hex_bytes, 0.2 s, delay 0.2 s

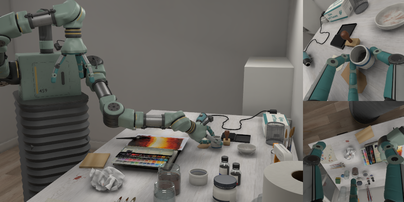R -288 179 1263, 0 100 0, 89 0 45, 142, tips 0 -82 147, 71 41 147, -71 41 147. L 282 514 1516, 73 51 46, 49 8 -87, 33, tips 0 52 146, 8 -6 147, -9 -7 147. Camera 552, 0 21 98, 100 1 0

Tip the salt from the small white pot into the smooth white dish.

80080080080080080000080080080080080080080080080097281878A7C5801931DE6800800800800800800800800800
